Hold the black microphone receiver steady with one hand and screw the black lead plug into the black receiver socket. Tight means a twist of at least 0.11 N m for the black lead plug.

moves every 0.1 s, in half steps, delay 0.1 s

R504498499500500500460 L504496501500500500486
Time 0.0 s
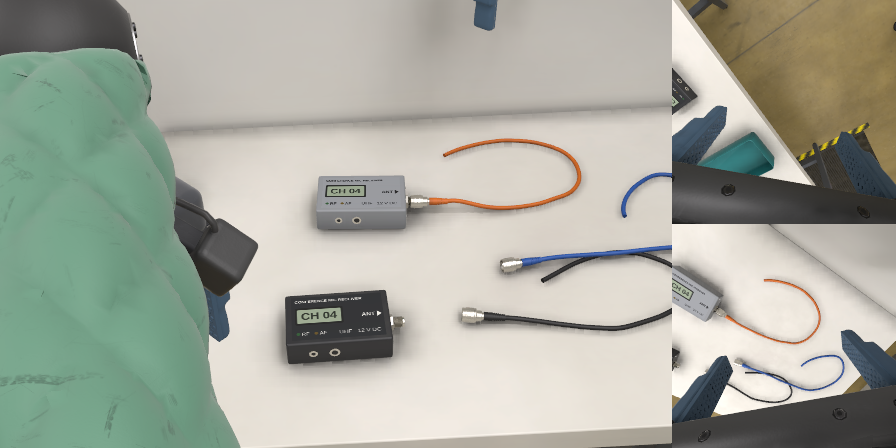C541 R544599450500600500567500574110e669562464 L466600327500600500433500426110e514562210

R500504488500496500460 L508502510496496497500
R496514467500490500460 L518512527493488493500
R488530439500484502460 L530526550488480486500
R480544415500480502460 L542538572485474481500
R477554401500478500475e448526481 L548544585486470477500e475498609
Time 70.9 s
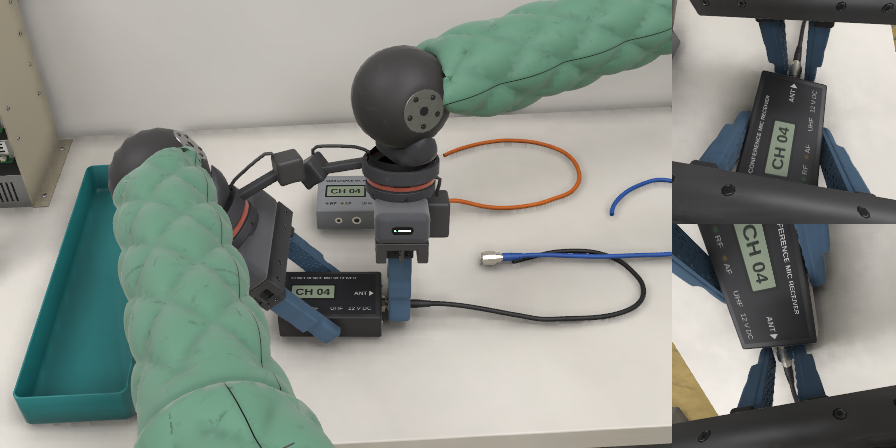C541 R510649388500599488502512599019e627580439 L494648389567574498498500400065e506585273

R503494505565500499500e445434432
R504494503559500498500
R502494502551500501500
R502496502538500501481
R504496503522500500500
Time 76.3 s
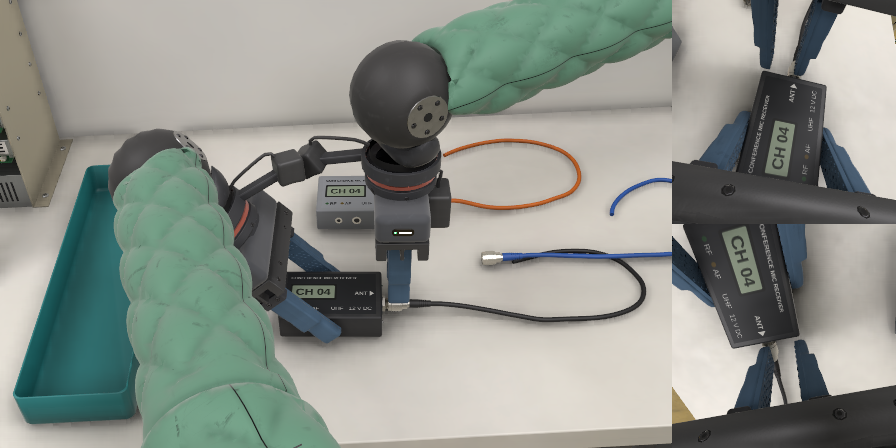C541 R510645392500600497501503600022e628577439 L494648389567574499498500400065e506586274

R503530519
R503532521
R502532523
R502532525
R504532525
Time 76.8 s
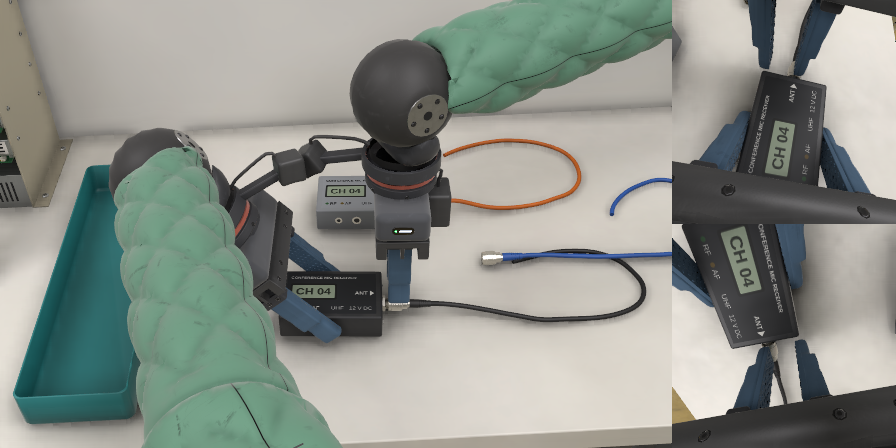C541 R510645392500600496501504600024e628578440 L494648389567574499499500400065e506586274

L502502498
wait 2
R504520515
R503506507
R504496503 L502498498
R504486499 L502496498500502502519
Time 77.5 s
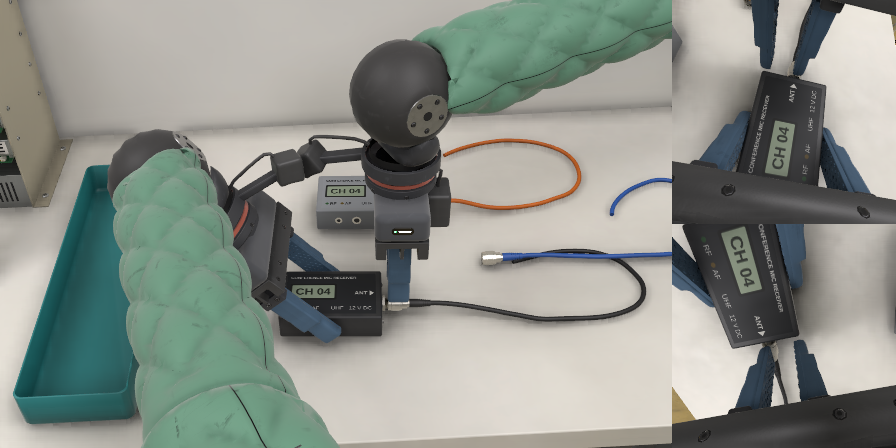C541 R510645392500600498502502600020e627577439 L494648389568573499498500400065e506586274

R504474499 L504494499
R505460495e493488491
R509446495e493480491 L505490497
R511436496e495476491 L503492496
R514432498
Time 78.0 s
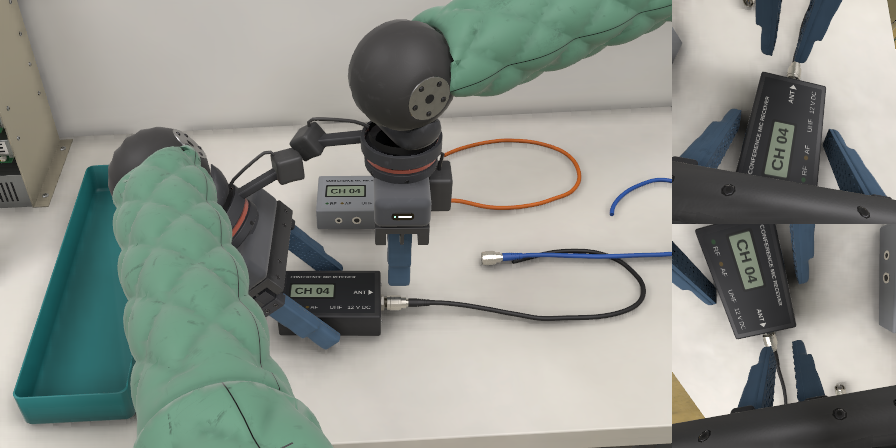C541 R510637392500600500502500600018e629570439 L494648389567574498498500400084e506585273

R520436501
R522438504 L500488502
R522438500 L496474501
R521450497e502484498 L490456500e506490525
R516460499 L484446499e505486529
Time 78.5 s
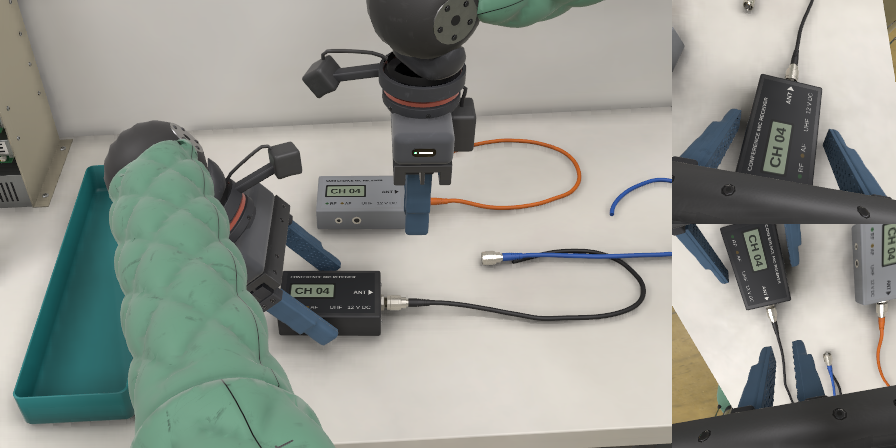C541 R515621392500600500502500600018e633562441 L493645389567574498498500400084e506583274

R510476500 L480430499e507480528
L478428500
L480436501
L486450502
L496472499
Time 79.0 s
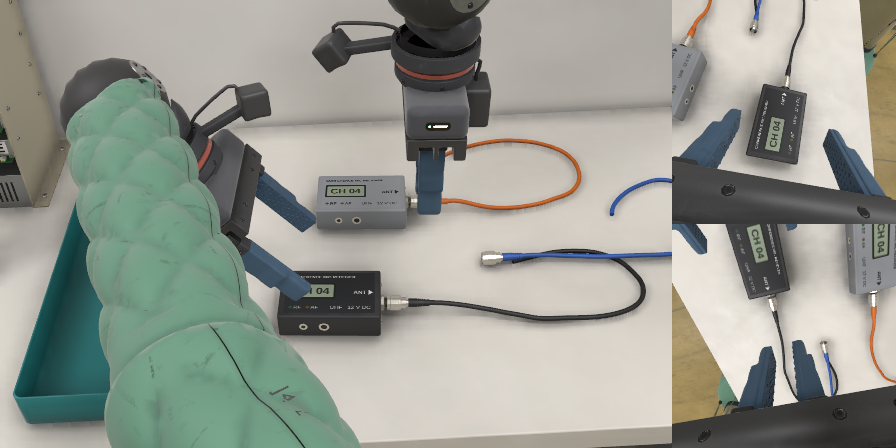C541 R516617392500600500502500600018e633561441 L487629389567574498498500400084e507576275

hold
hold
hold
hold
hold
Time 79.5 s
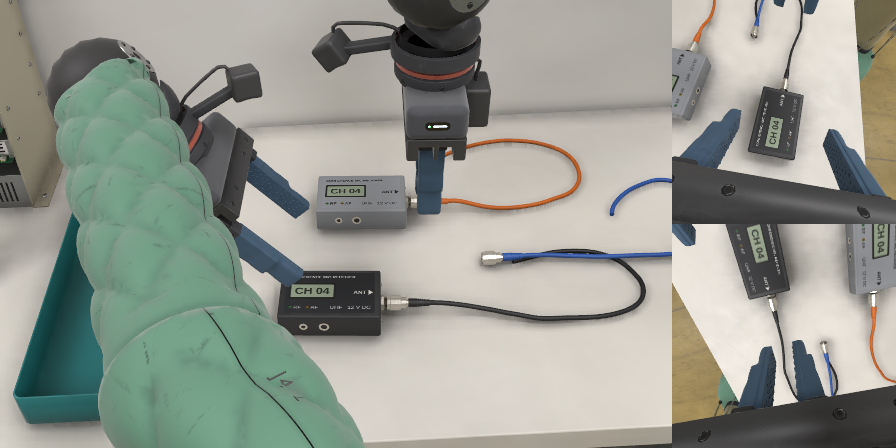C541 R516617392500600500502500600018e633561441 L487627389567574498498500400084e507576275

hold
hold
hold
hold
hold
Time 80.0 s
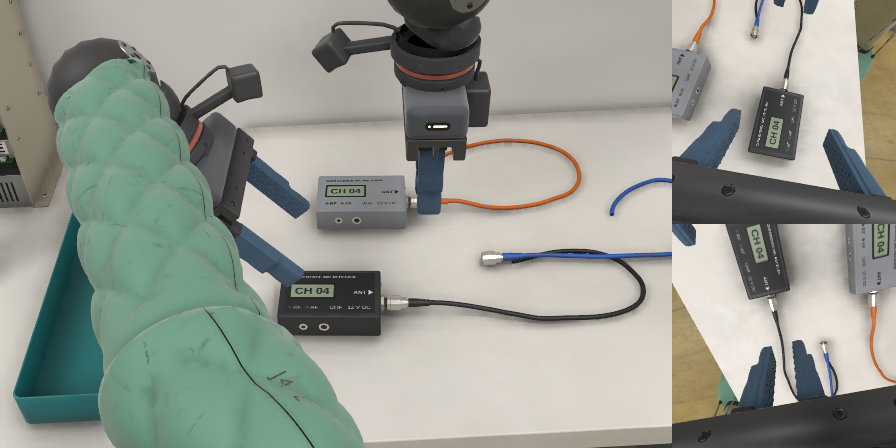C541 R516617392500600500502500600018e633561441 L487627389567574498497500400084e507576275

done
